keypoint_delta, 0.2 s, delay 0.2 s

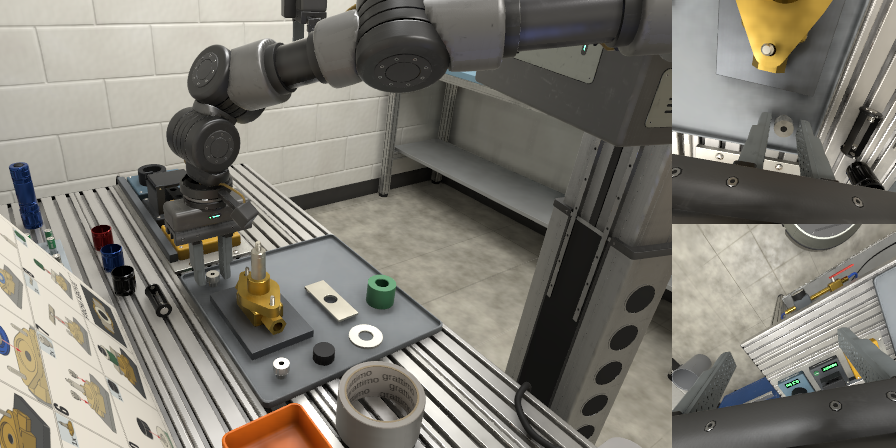R -48 196 1011, 0 100 0, 29 0 -96, 110. L -158 438 634, 0 100 0, -83 0 -55, 28. Base. Camera 1325, 3 48 88, 100 -6 0

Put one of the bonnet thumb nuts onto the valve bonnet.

R500500500 L499490500525500516478500485 B500500500
